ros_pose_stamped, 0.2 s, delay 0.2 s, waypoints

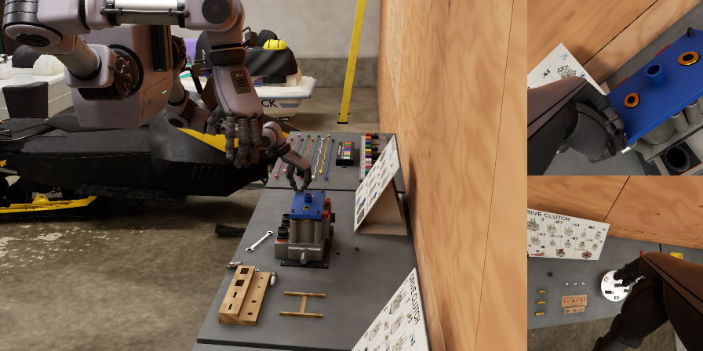R 377 -456 1452, -40 23 -89, 71 -54 -46, 96, tips 15 -12 123, 26 105 124, 5 106 125, -16 106 122, -40 102 103. L 402 517 990, 0 1 -100, -100 3 0, 5, tips 16 -35 123, 21 -56 125, 5 -53 125, -12 -42 57, -28 -39 52. Base. Camera 605 -1488 1753, -15 93 -33, 99 15 -2
right_pose: {position: {x: 0.3766, y: -0.4558, z: 1.4517}, orientation: {x: -0.867, y: -0.438, z: 0.129, w: 0.199}}
right_gripper: {position: 0.0960}
right_thumb: {thumb_x: 0.0151, thumb_y: -0.0121, thumb_z: 0.1231}
right_index: {index_x: 0.0259, index_y: 0.1054, index_z: 0.1244}
right_middle: {middle_x: 0.0050, middle_y: 0.1063, middle_z: 0.1253}
right_ring: {ring_x: -0.0161, ring_y: 0.1062, ring_z: 0.1217}
right_little: {little_x: -0.0397, little_y: 0.1020, little_z: 0.1032}
left_pose: {position: {x: 0.4022, y: 0.5170, z: 0.9901}, orientation: {x: -0.697, y: 0.717, z: 0.004, w: 0.003}}
left_gripper: {position: 0.0048}
left_thumb: {thumb_x: 0.0160, thumb_y: -0.0350, thumb_z: 0.1235}
left_index: {index_x: 0.0212, index_y: -0.0562, index_z: 0.1250}
left_middle: {middle_x: 0.0050, middle_y: -0.0534, middle_z: 0.1249}
left_ring: {ring_x: -0.0116, ring_y: -0.0415, ring_z: 0.0569}
left_little: {little_x: -0.0275, little_y: -0.0392, little_z: 0.0522}
base: {forward: 0.0000, left: 0.0000, turn_left: 0.000}

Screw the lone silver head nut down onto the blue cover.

right_pose: {position: {x: 0.3766, y: -0.4560, z: 1.4516}, orientation: {x: -0.867, y: -0.437, z: 0.129, w: 0.203}}
right_thumb: {thumb_x: 0.0150, thumb_y: -0.0120, thumb_z: 0.1231}
left_pose: {position: {x: 0.4029, y: 0.5186, z: 0.9909}, orientation: {x: -0.404, y: 0.915, z: 0.003, w: -0.002}}
left_gripper: {position: 0.0000}
left_thumb: {thumb_x: 0.0159, thumb_y: -0.0465, thumb_z: 0.1196}
left_index: {index_x: 0.0203, index_y: -0.0487, index_z: 0.1222}
left_middle: {middle_x: 0.0050, middle_y: -0.0473, middle_z: 0.1219}
left_ring: {ring_x: -0.0116, ring_y: -0.0423, ring_z: 0.0562}
left_little: {little_x: -0.0275, little_y: -0.0400, little_z: 0.0511}
base: {forward: -0.0001, left: 0.0000, turn_left: 0.000}
